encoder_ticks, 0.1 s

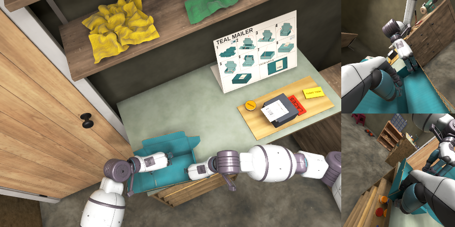R joints 69 27 -64 116 48 -69 -11, 582 115 31, 24 -4 -97, 15 99 0, 4, tips 22 52 151, 29 75 153, 6 77 153. L joints 63 61 -42 105 109 -63 -67, 652 247 111, 19 -22 -96, 0 97 -23, 1, tips 21 -45 153, 30 -67 155, 6 -67 155. Torso joints 485. Base. Camera 335 148 1200, 44 0 -90, -29 -95 -15
2832,2351,1319,3363,2599,1260,1920,4,22,52,151,29,75,153,6,77,153,2765,2745,1566,3241,3284,1336,1286,1,21,-45,153,30,-67,155,6,-67,155,485,0,0,2048

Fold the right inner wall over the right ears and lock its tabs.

2832,2351,1319,3363,2598,1259,1921,0,24,72,142,29,64,149,7,70,150,2736,2696,1587,3220,3352,1353,1280,0,21,-49,153,30,-65,155,6,-65,155,485,0,0,2048
